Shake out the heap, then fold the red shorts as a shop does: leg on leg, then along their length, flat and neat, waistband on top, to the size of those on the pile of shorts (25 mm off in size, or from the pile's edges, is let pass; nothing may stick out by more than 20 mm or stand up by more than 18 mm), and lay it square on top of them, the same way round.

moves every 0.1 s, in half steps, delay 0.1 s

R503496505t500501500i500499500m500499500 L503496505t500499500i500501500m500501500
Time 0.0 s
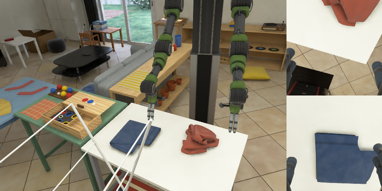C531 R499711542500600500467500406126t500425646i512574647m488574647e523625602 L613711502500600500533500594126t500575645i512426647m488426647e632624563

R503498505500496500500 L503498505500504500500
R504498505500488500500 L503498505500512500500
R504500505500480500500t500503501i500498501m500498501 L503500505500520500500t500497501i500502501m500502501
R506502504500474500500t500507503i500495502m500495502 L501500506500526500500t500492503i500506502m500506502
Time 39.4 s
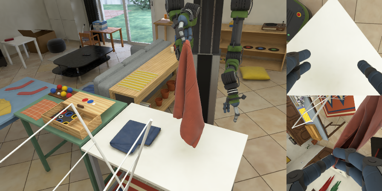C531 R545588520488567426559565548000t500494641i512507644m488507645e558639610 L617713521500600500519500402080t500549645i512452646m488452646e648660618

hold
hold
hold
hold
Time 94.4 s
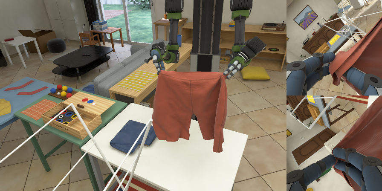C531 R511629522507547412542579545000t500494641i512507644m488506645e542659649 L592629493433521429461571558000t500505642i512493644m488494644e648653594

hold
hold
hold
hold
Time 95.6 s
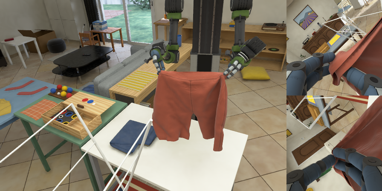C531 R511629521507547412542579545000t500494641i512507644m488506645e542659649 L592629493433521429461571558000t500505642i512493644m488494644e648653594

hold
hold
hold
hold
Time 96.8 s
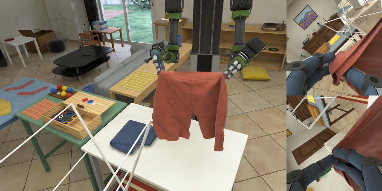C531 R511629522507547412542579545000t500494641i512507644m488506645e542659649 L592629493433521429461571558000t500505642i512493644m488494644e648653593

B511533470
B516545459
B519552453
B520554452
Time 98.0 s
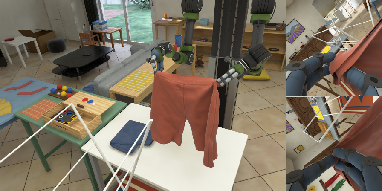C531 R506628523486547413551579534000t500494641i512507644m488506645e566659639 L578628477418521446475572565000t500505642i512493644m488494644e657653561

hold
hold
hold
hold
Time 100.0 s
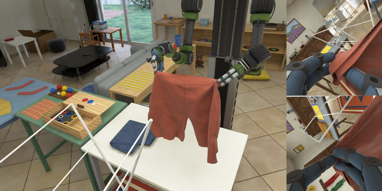C531 R507629522486547413551579534000t500494641i512507644m488506645e566659639 L579629475418521446475571565000t500505642i512493644m488494644e657653560

hold
hold
hold
hold
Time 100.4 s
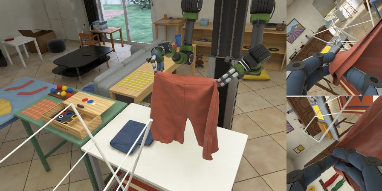C531 R507629522486547413551579534000t500494641i512507644m488506645e566659639 L579628475418521446475571565000t500505642i512493644m488494644e657653560

hold
hold
hold
hold
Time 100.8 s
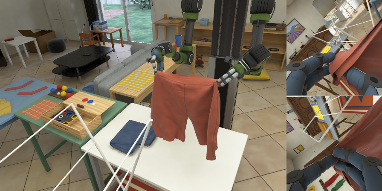C531 R507629522486547413551579534000t500494641i512507644m488506645e566659639 L579628475418521446475571565000t500505642i512493644m488494644e657653560

hold
hold
hold
hold
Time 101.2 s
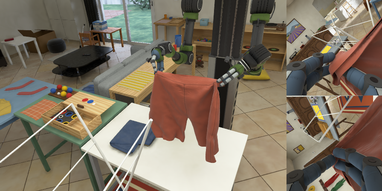C531 R507629522486547413551579534000t500494641i512507644m488506645e566659639 L579628475418521446475571565000t500505642i512493644m488494644e657653560

hold
hold
hold
hold
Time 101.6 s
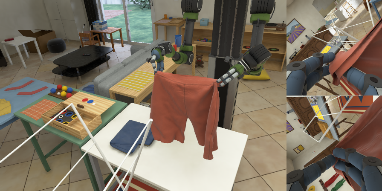C531 R507629522486547413551579534000t500494641i512507644m488506645e566659639 L579628475418521446475571565000t500505642i512493644m488494644e657653560

hold
hold
hold
hold
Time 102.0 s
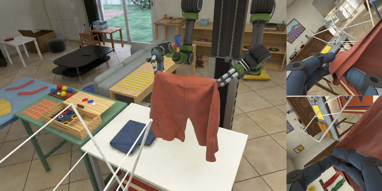C531 R507629522486547413551579534000t500494641i512507644m488506645e566659639 L579628475418521446475571565000t500505642i512493644m488494644e657653560

hold
hold
hold
R499498498 L499498498
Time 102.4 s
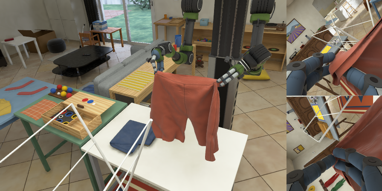C531 R507629522486547413551579534000t500494641i512507644m488506645e566659639 L579628475418521446475571565000t500505642i512493644m488494644e657653560

R494500492 L494500492501498502500
R488502479500502500500 L488502479503498501500
R481504469503502501500 L481504469505496502500
R473506455504504500500 L473506455505494502500
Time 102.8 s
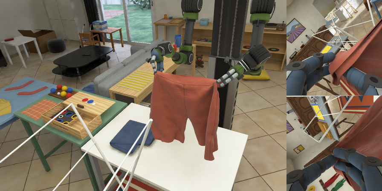C531 R506629520486547413551579534000t500494641i512507644m488506645e565658636 L578629474419521446474571566000t500505642i512493644m488494644e656652559

R467506445504504500500 L467508447508492503500
R461508435504506500500 L461508436508492503500
R457508427504506500500 L456510430511492504500
R453510423504506500500 L453510423511490504500
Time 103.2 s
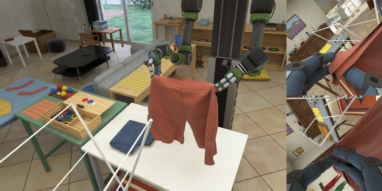C531 R501630512485549414552578535000t500494641i512507644m488506645e561656631 L573630466420522444471568567000t500505642i512493644m488494644e653649555

R453510418504506500500 L451510419511490506500
R450510417505506502500 L450512417511488506500
R449510415505506502500 L450512417511490506500
R450510417505506502500 L451510419511490504500
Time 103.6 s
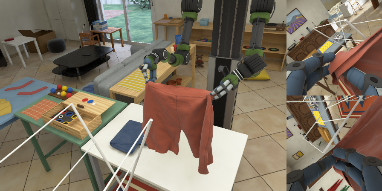C531 R493633498482552416553577536000t500494641i512507644m488506645e554649618 L565633452423524441465562570000t500505642i512493644m488494644e647640544

R452510421504506500500 L453510423511490504500
R456508425504506500500 L455508428511490504500
R460508433504506500500 L460508433511490504500
R466506441504506500500 L464506442508492503500
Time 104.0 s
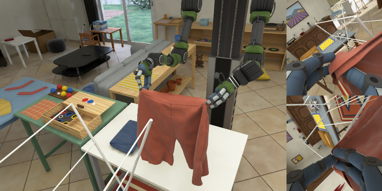C531 R485635485479554418554576537000t500494641i512507644m488506645e549641607 L557635439426526438460557572000t500505642i512493644m488494644e642631536

R471504452 L471504452507492501500
R479502464503504501500 L479502465505494502500
R485500476 L486500475
R492498488 L492500488
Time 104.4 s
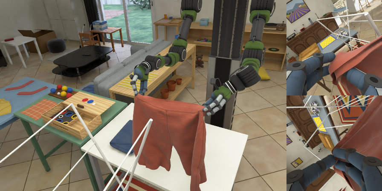C531 R480636477477556420555575537000t500494641i512507644m488506645e546635601 L552636431428527437457554572000t500505642i512493644m488494644e639623531

hold
hold
hold
hold
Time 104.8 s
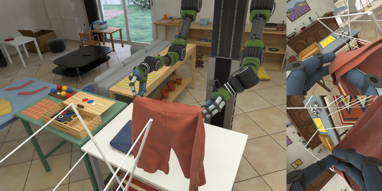C531 R479636475477556420555575537000t500494641i512507644m488506645e545634600 L551637429428527436456554572000t500505642i512493644m488494644e638622530

hold
hold
hold
R500496504
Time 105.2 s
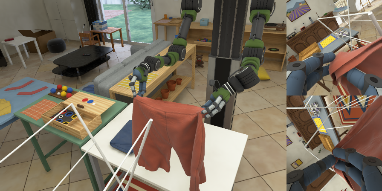C531 R479636475477556420555575537000t500494641i512507644m488506645e545634600 L551637429428527436457554572000t500505642i512493644m488494644e638622530

hold
hold
hold
R508510516502500499500 L509510515502500499500
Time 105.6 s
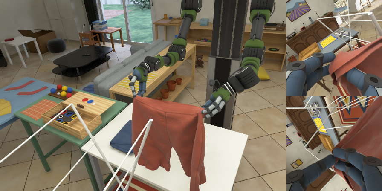C531 R479636475477556420555575537000t500494641i512507644m488506645e545634600 L551636429428527436457554572000t500505642i512493644m488494644e638622530

R513524527504502498500 L515522526504498498500
R520538537506502499500 L522536538505498496500
R525544544508502498500 L525544544505498496500
R528550546511502499500 L529550548505498496500
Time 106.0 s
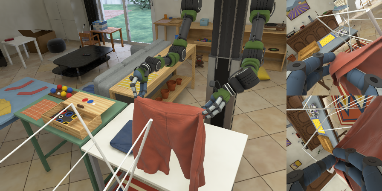C531 R480639478477557422555574538000t500494641i512507644m488506645e547636603 L553639432429529436457553573000t500505642i512493644m488494644e639625532

R530554550511502499500 L531554552505498496500
R532560554511502499500 L533560555506496493500
R533564557513504499500 L534562559506496493500
R535568561513504499500 L536566563506496493500
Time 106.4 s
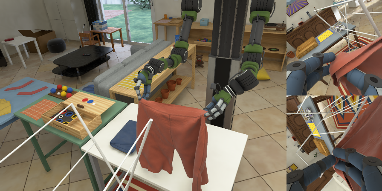C531 R485649486476562426556572542000t500494641i512507644m488506645e552644610 L558649440431533436457553574000t500505642i512493644m488494644e643636541

R537570565513504499500 L539568565506496493500
R540574567513502499500 L540572567507498492500
R544576570514502498500 L542576571507498492500
R545580572516500497500 L545580574507498492500
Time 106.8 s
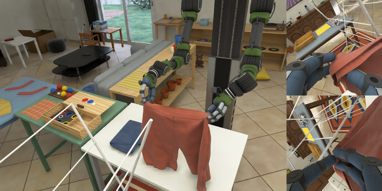C531 R491660495475567430557568546000t500494641i512507644m488506645e557650618 L564660450433538436458552575000t500505642i512493644m488494644e648645550

R545582574515500495500 L546584576507496492500
R547586577515500495500 L547588577507496492500
R548588579516502497500 L549590581507496492500
R550590583516502497500 L550590583507498492500
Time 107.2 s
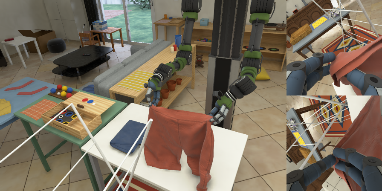C531 R498674507477574436559563551000t500494641i512507644m488506645e563656628 L571674461436544436459551576000t500505642i512493644m488494644e653652561

R551592582516502497500 L552592584509498491500
R552592584516500497500 L552592584509498491500
R552592584516500497500 L553592586509496491500
R553592586518500496500 L553592586509496491500
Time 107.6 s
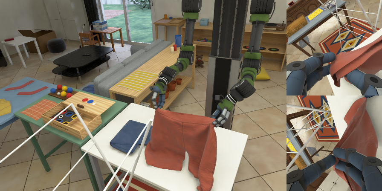C531 R506688519477579443560557556000t500494641i512507644m488506645e570660639 L579688473439549438460549577000t500505642i512493644m488494644e660658573

R553592586518502496500 L554592587508496489500
R553590586518502496500 L553590586508496489500
R553590586518502496500 L551588586508498489500
R553588586516500497500 L551586586509498491500
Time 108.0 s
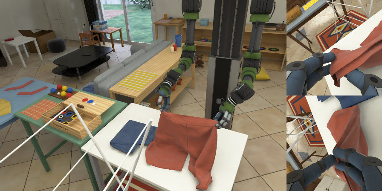C531 R514703532479585451562550560000t500494641i512507644m488506645e575662649 L587703486444555438461548579000t500505642i512493644m488494644e666661585

R552588584516500497500 L551584585509498491500
R552586584514498496500 L551582582509498491500
R551584582514498496500 L551580582509498491500
R551582582514498496500 L551578580509498491500
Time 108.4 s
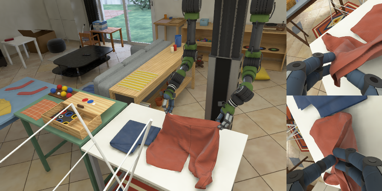C531 R522716545481589458563544564000t500494641i512507644m488506645e580662659 L595716499447561441462546581000t500505642i512493644m488494644e671662595

R551582580514500496500 L550576578507498492500
R551580580514500496500 L547574577507498492500
R548576579514500496500 L547572577507498492500
R547574577514498496500 L546570576509498491500
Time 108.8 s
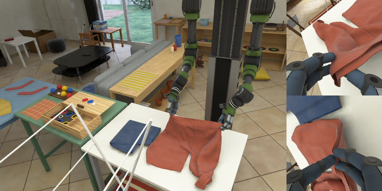C531 R529728556482592464563539567000t500494641i512507644m488506645e582662665 L601727509450565443463544582000t500505642i512493644m488494644e674662602

R545572574514498496500 L545568574509498491500
R545568572514498496500 L544564570507498492500
R543566568512500497500 L541562569507498492500
R542562566512500497500 L539558564506498493500
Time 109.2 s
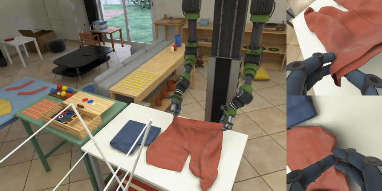C531 R537740568485594471563532571000t500494641i512507644m488506645e585661673 L609739522454570445465542583000t500505642i512493644m488494644e678661610

R541560565512500497500 L538554562506498493500
R537554560509498496500 L537552560506498495500
R536552558509498496500 L535548556506498495500
R533548553509498496500 L533544553506498495500
